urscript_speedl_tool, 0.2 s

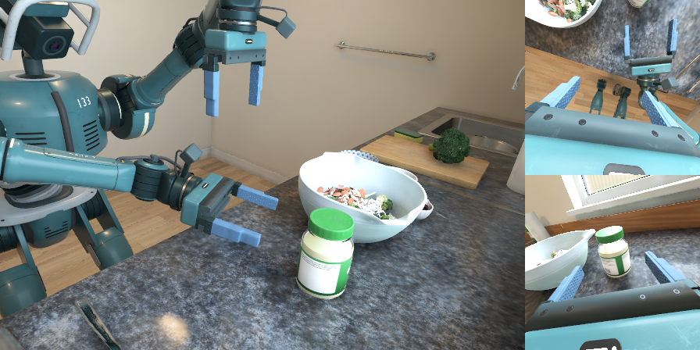R 23 306 498, 95 15 -25, -26 -1 -97, 110. L -38 149 627, 1 100 0, -56 0 -83, 110. Camera 410, 3 41 91, 100 -8 0

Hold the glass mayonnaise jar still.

halt
